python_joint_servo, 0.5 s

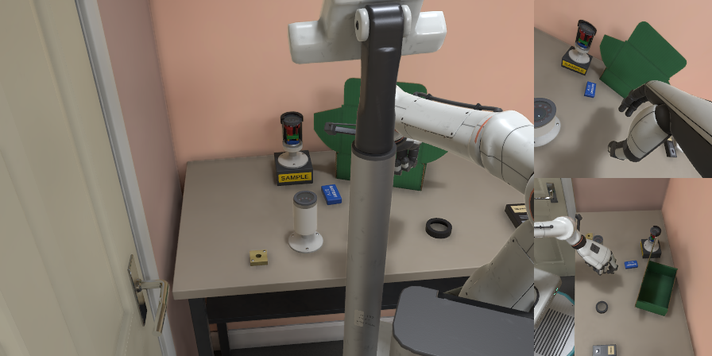R joints -42 -26 132 -43 55 36, 400 221 142, -1 0 -100, 100 9 -1, 75, tips 21 18 177, 33 114 178, 9 114 178, -14 57 94, -30 56 85. Torso joints 435. Base. Camera -612 58 854, 76 33 -56, 36 -93 -5
arm.servo_j([-0.727, -0.458, 2.305, -0.756, 0.966, 0.632])
arm.gripper.move(0.075)
arm.move_thumb(0.021, 0.018, 0.177)
arm.move_index(0.033, 0.114, 0.178)
arm.move_middle(0.009, 0.114, 0.178)
arm.move_ring(-0.014, 0.057, 0.094)
arm.move_little(-0.030, 0.056, 0.085)
torso.move(0.435)
base.move(0.000, 0.000, 0.000)

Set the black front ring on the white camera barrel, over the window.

arm.servo_j([-0.372, -0.492, 2.386, -0.143, 0.705, -0.242])
arm.move_thumb(0.021, 0.019, 0.177)
arm.move_index(0.033, 0.115, 0.178)
arm.move_middle(0.010, 0.114, 0.178)
arm.move_little(-0.030, 0.056, 0.084)
